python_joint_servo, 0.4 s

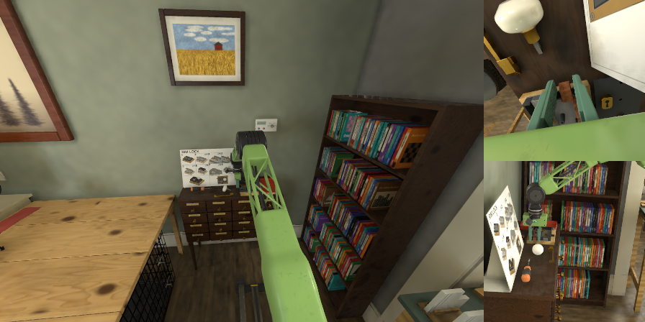R joints 6 57 70 0 53 -84, 1053 -109 23, -1 0 -100, 98 -21 -1, 29. Torso joints 632. Camera 28 168 744, 86 -26 -43, -29 -96 0
arm.servo_j([0.109, 1.000, 1.217, -0.005, 0.931, -1.460])
arm.gripper.move(0.029)
torso.move(0.632)

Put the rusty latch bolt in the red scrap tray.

arm.servo_j([0.108, 0.997, 1.223, -0.007, 0.921, -1.459])
arm.gripper.move(0.000)
